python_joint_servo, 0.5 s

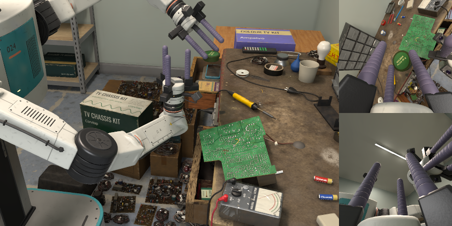R joints 64 6 85 73 115 -132 83, 554 98 305, 0 0 100, 96 27 0, 68. L joints 114 66 78 122 56 53 -3, 668 172 299, 73 -38 -56, -65 -64 -41, 61. Torso joints 604. Camera 709 -919 732, -14 84 -52, 99 16 0
right.servo_j([1.114, 0.107, 1.477, 1.276, 2.009, -2.307, 1.449])
right.gripper.move(0.068)
left.servo_j([1.993, 1.146, 1.356, 2.126, 0.985, 0.932, -0.052])
left.gripper.move(0.061)
torso.move(0.604)

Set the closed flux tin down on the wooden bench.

right.servo_j([1.111, 0.106, 1.478, 1.273, 2.008, -2.309, 1.452])
left.servo_j([1.779, 1.126, 1.305, 2.059, 0.666, 0.816, 0.195])
left.gripper.move(0.052)
torso.move(0.605)
